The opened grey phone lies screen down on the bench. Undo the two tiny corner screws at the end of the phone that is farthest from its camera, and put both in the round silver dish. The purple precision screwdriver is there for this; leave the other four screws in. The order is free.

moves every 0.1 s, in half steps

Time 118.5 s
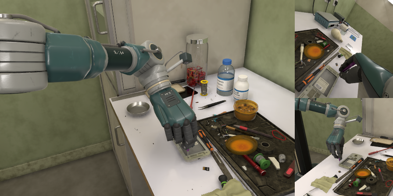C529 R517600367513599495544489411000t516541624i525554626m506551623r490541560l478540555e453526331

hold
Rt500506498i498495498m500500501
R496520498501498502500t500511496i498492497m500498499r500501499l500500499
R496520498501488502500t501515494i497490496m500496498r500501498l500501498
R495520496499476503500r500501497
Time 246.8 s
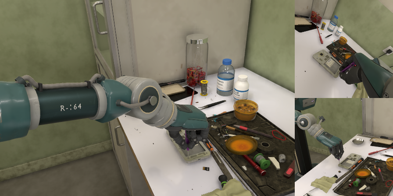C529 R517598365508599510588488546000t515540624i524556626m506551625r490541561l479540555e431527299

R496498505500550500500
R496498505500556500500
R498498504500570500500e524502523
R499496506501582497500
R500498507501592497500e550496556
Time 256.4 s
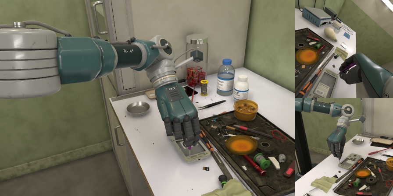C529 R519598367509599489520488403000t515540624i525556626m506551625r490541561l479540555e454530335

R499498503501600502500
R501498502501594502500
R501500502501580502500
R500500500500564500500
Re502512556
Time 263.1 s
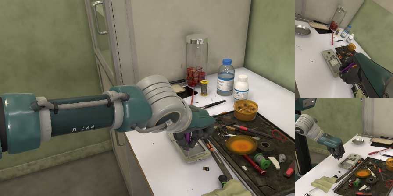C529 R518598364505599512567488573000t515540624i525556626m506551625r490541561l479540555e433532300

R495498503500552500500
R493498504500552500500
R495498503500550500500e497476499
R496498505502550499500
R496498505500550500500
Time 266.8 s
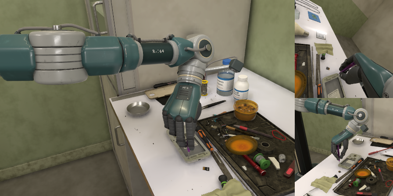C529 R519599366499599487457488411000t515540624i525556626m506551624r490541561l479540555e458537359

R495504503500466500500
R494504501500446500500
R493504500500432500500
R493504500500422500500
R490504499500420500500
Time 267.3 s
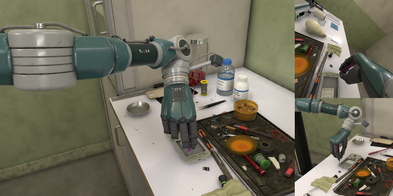C529 R519599367505599488502488401000t515540624i525556626m506551624r490541561l479540555e457532344

R492506498499420498500
R492506498497422499500e475472426
R492504498498422501500
R493504497498420501500
R494506494500420500500e460494417
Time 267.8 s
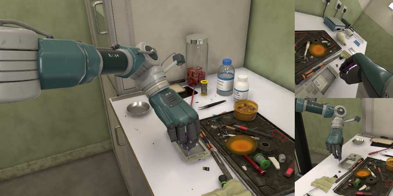C529 R518599366512599493564487424000t515540624i524555626m506551624r490541561l479540555e450527324

R494506494500420500500e456492422
R494506494500420500500
R495506496498420501500
R495506496498420501500
R495506496498420501500e453500444
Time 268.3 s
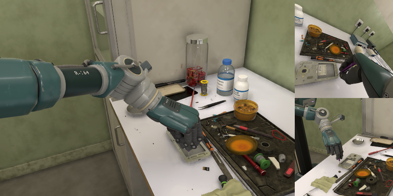C529 R517599366513599503597487481000t515540624i524555626m506550624r490541561l479540555e439526307

R496506493499420503500
R499506494501424502500
R499506494500434500500
R497506495500446500500
R498506497500454500500
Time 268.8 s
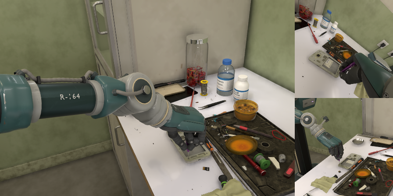C529 R517599365509599510591488540000t515540624i525556626m506551624r490541561l479540555e432525300

R500506496500456500500
R500506496500456500500
R499506498500454500500e504540500
R499508498500452500500
R499508498498440501500
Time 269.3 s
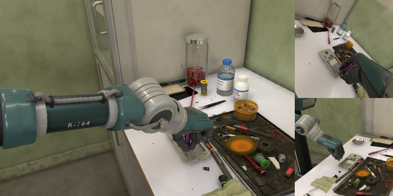C529 R518599364505599513570488571000t515540624i525556626m506551624r490541561l479540555e433531300

R500506500498428501500
R500506500500420500500
R500506500500422500500
R498506501500436500500
R497506502500452500500
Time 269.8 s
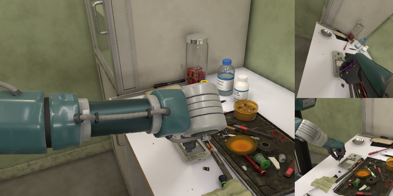C529 R519599364497599513516487598000t515540624i525556626m506551624r490541561l479540555e443538312

R496506500500472500500
hold
hold
hold
hold
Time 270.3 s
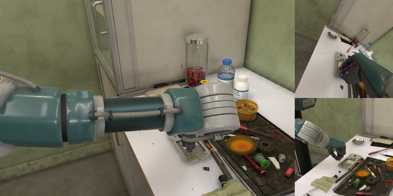C529 R519599364496599513504487599000t515540624i525556626m506551624r490541561l479540555e446539316

R497498502
R497492502498504501500
R497490502500520500500
R494490501500540500500
R492492498500566500500
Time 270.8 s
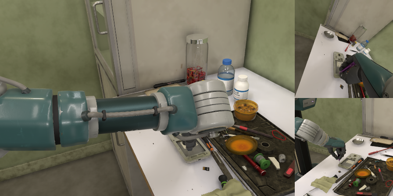C529 R519598364497599513518488598000t515540624i525556626m506551624r490541561l479540555e442538311

R491496501499584498500
R492496503499580498500e453468444
R494496506502566499500e473466468
R496498505502556499500
R495500503500552500500
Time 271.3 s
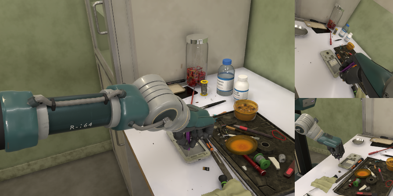C529 R518598364505599512571488570000t515540624i525556626m506551624r490541561l479540555e432531299

R493498504500550500500
R495498503500550500500
R495498503502550499500
R496498505500552500500
R496498505500560500500
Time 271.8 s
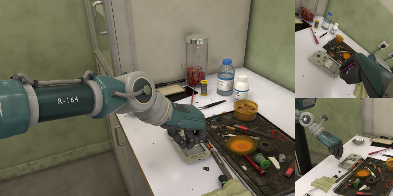C529 R517598365509599509593488534000t515540624i525556626m506551624r490541561l479540555e431528298

R497498507500572500500
R499498506502582499500
R500496507501592497500
R500498507500600500500
R500498507500606500500e568502594
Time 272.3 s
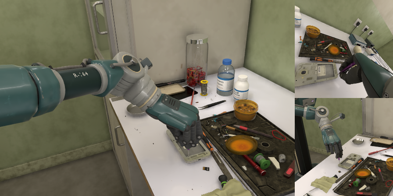C529 R517598366514599501592488464000t515540624i525556626m506551624r490541561l479540555e441530309

R500498507500606500500
R501498506498606501500
R501500506499606503500e551518612
R501500506501606502500
R501498506501604502500
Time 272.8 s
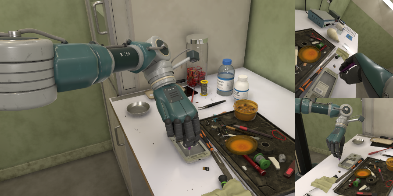C529 R518598366509599490528488405000t515540624i525556626m506551625r490541561l479540555e454533335

R499500503501600502500e527526611
R501498502501592502500
R501496502500578500500e510516602
R500498500498562501500
R497498499500530500500e503498557
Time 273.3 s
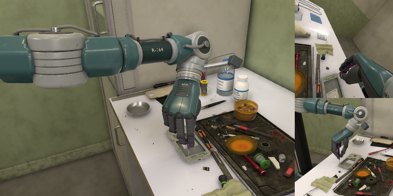C529 R519597367499599486456487411000t515540624i525556626m506551625r490541561l479540555e458537360

R496500500500500500500
R496494498499488498500
hold
hold
hold
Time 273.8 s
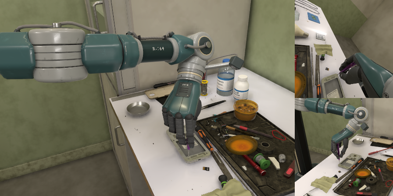C529 R519598366499599486457487411000t515540624i525556626m506551625r490541561l479540555e458536360

hold
R496502500
R497506499
R497506499
R496504500
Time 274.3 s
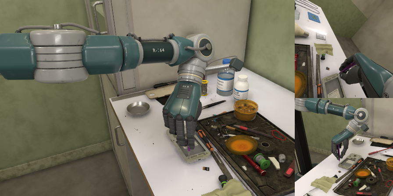C529 R519599366499599486457487411000t515540624i525556626m506551625r490541561l479540555e458536360

R496504500
R496504500
hold
hold
hold
R496502500500484500500
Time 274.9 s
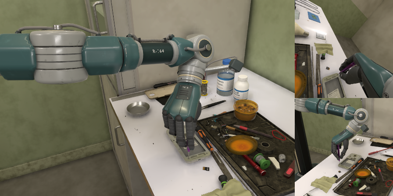C529 R519599366499599486457487411000t515540624i525556626m506551624r490541561l479540555e458537360

R496504500500466500500
R494504499500446500500
R493504500500432500500
R492504498500422500500
R492504498500420500500
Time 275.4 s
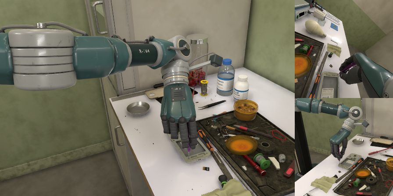C529 R518599367506599487502487401000t515540624i525556626m506551624r490541561l479540555e457532344

R492506498500420500500
R493504497500422500500
R493504497500422500500e470470426
R493506497498420501500
R493504497498420501500
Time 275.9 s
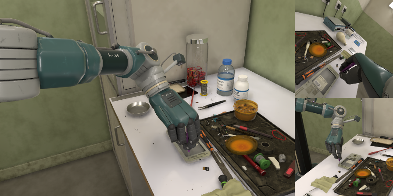C529 R518599366512599494564487424000t515540624i524556626m506550624r490541561l479540555e450526325

R494504494500420500500
R494506494500420500500e450498420
R494506494500420500500e450498428
R497506495500420500500
R497506495500420500500
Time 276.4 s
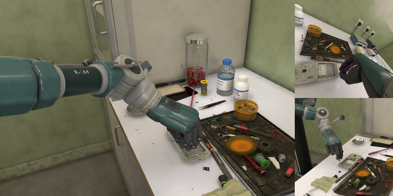C529 R517599366513599503597488481000t515540624i524556626m506550624r490541561l479540555e439526307

R496506493498420501500
R497506492498424501500
R499506494500434500500e482492483
R500506496500446500500
R500506496500454500500
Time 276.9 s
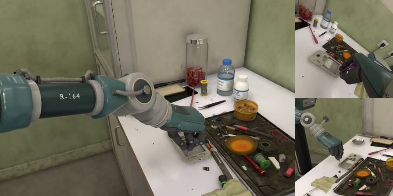C529 R517599365509599510591488540000t515540624i525556626m506551624r490541561l479540555e432525300

R500506496500456500500
R500506496500456500500e501532497
R499506498500454500500
R499506498500452500500
R499506498498440501500
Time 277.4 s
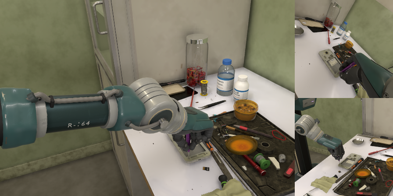C529 R518599364505599513569488571000t515540624i525556626m506551624r490541561l479540555e433530300

R499506498498428501500
R500506500500422500500
R500506500500422500500
R500506500500434500500
R498506501500452500500
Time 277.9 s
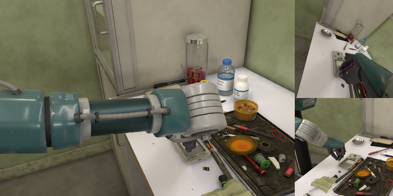C529 R519599364497599513516487598000t515540624i525556626m506550624r490541561l479540555e443538312

R496506500500472500500
hold
hold
hold
R496498500
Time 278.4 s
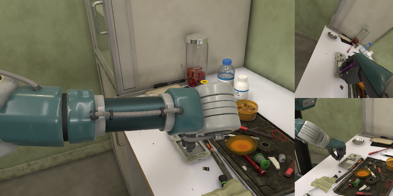C529 R519599364495599513504487599000t515540624i525556626m506550624r490541561l479540555e446539317

R498492501498504501500
R497490502500520500500
R494490501499542498500
R492492498499564498500
R493494500500580500500
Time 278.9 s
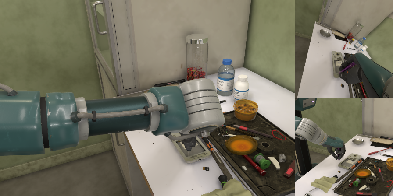C529 R518598364499599513529488595000t515540624i525556626m506551624r490541561l479540555e440537308

R492496503500578500500e454472446
R493498504502566499500e469468465
R496498505502556499500
R495498503500554500500
R493498504500552500500
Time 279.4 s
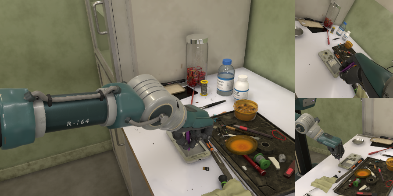C529 R518598364506599512576488564000t515540624i525556626m506551624r490541561l479540555e432530299

R495498503500550500500
R495500503500550500500e499504498
R496498505500552500500
R498498504500558500500
R499496506502570499500
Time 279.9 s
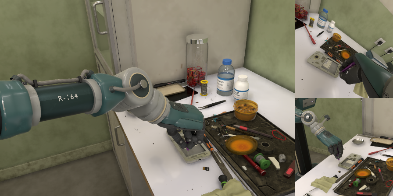C529 R517598365510599508596488525000t515540624i525556626m506551624r490541561l479540555e432529299

R497498507501582497500e534498535
R498498508499592498500
R500496507500600500500
R500498507500604500500
R500500507500606500500e564508599
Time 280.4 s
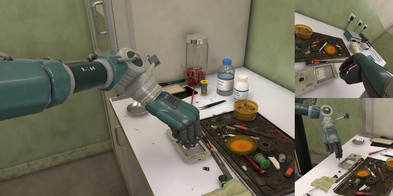C529 R517598366514599499585488449000t515540624i525556626m506551624r490541561l479540555e444530313

R501500506498606501500
R501498506499606503500e553514611
R500500504501606502500
R500498504501604502500
R502500503501600502500e524524610
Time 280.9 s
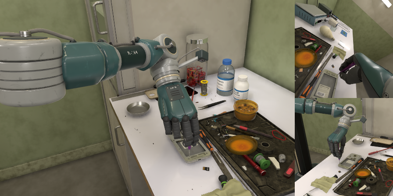C529 R519598366507599489512488401000t515540624i525556626m506551624r490541561l479540555e456534339

R502500503501594502500
R501498502500580500500
R498500501498564501500e504514601
hold
R498492501499502498500
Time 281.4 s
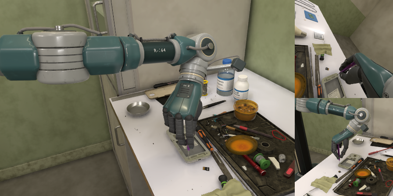C529 R519598367498599486452487413000t515540624i525556626m506551624r490541561l479540555e458537362

R494496499502488499500
hold
hold
hold
R496498500
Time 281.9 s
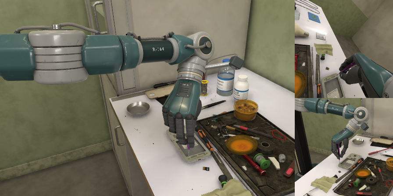C529 R519598367499599487457488411000t515540624i525556626m506551624r490541561l479540555e458536359

hold
R496500498
R496504498
R496506498
R497504499
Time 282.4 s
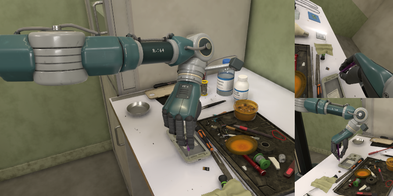C529 R519599366499599487457488411000t515540624i525556626m506551624r490541561l479540555e458537359

R497502499
R497504502
hold
hold
hold
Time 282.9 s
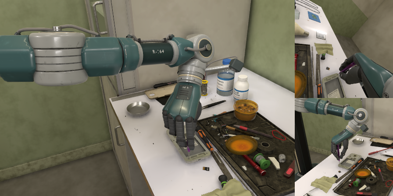C529 R519599366499599487457488411000t515540624i525556626m506551624r490541561l479540555e458537359

R496504500500484500500
R494504501500466500500
R494504501500446500500e495474439
R494504501500432500500
R491504501498422501500
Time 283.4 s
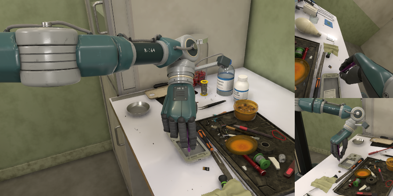C529 R519599366504599487488488402000t515540624i525556626m506551624r490541561l479540555e458533348

R490506499500420500500
R492504498500420500500
R492504498500420500500e475478423
R493506497498420501500
R493506497500420500500
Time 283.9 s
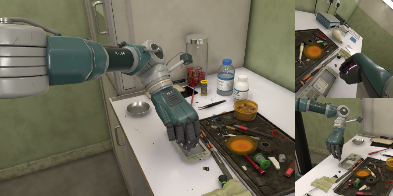C529 R518599366511599492553487416000t515540624i525556626m506550624r490541561l479540555e452527328

R493506497500420500500
R492506495500420500500e454496420
R494506494498422501500e454496427
R495506496498422501500e452502431
R495506496500420500500
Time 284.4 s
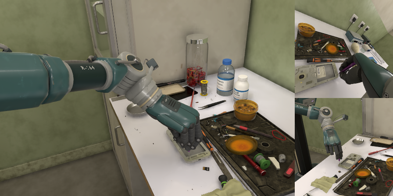C529 R517599366513599501594488468000t515540624i525556626m506550624r490541561l479540555e441526310

R494506494500420500500
R496506493500420500500e462502458
R497506495498422501500e474494474
R497506495500434500500
R500506496500446500500
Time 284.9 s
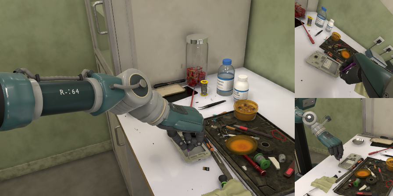C529 R517599365510599509594488531000t515540624i525556626m506551624r490541561l479540555e433525300

R500506496500454500500
R499506498498456501500
R499506498500456500500e502526499
R499506498500454500500e504544500
R498506497500450500500
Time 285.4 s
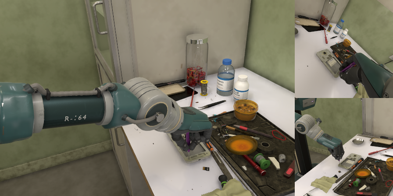C529 R518599364506599512575487565000t515540624i525556626m506550624r490541561l479540555e432529300

R499508498498440501500
R500506500498428501500
R500506500500422500500
R500506500500422500500
R498506501500434500500
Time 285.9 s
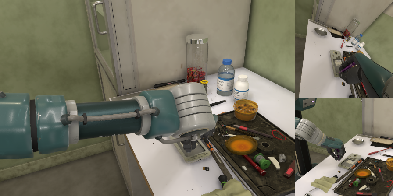C529 R519599364498599513527488595000t515540624i525556626m506551624r490541561l479540555e441537309

R497506502500450500500
R496506500500472500500
hold
hold
hold
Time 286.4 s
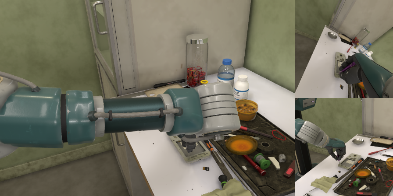C529 R519599364496599513504487599000t515540624i525556626m506551624r490541561l479540555e446539316

R497506502
hold
hold
hold
R497498502
